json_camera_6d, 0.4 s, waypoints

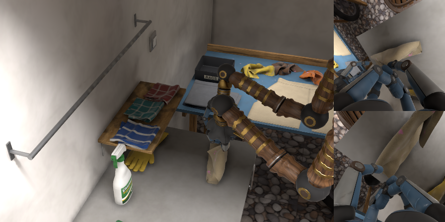R 242 92 1932, -7 93 36, -95 -18 27, 53, tips 0 -37 175, -25 0 113, 0 35 179, 16 0 150. L 238 141 1747, 12 57 81, 10 81 -59, 0, tips 0 6 175, -25 0 113, 0 -13 179, 16 0 150. Base. Camera 2206, -1 -81 -59
{"right": {"position": [0.242, 0.092, 1.932], "rotation": [-0.311, 0.321, -0.894, -0.948, -0.177, 0.266], "gripper": 0.053, "thumb": [0.000, -0.037, 0.175], "index": [-0.025, 0.000, 0.113], "middle": [0.000, 0.035, 0.179], "ring": [0.016, 0.000, 0.150]}, "left": {"position": [0.238, 0.141, 1.747], "rotation": [0.988, -0.149, -0.044, 0.095, 0.805, -0.585], "gripper": 0.000, "thumb": [0.000, 0.006, 0.175], "index": [-0.025, 0.000, 0.113], "middle": [0.000, -0.013, 0.179], "ring": [0.016, 0.000, 0.150]}, "base": [0.000, 0.000, 0.000]}

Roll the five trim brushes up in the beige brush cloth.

{"right": {"position": [0.242, 0.092, 1.932], "rotation": [-0.311, 0.321, -0.894, -0.948, -0.177, 0.266], "gripper": 0.053, "thumb": [0.000, -0.037, 0.175], "index": [-0.026, 0.000, 0.114], "middle": [0.000, 0.035, 0.179], "ring": [0.019, 0.000, 0.147]}, "left": {"position": [0.236, 0.139, 1.745], "rotation": [0.988, -0.149, -0.044, 0.095, 0.806, -0.585], "gripper": 0.000, "thumb": [0.000, 0.002, 0.174], "index": [-0.026, 0.000, 0.113], "middle": [0.000, -0.004, 0.174], "ring": [0.018, 0.000, 0.147]}, "base": [0.000, 0.000, 0.000]}
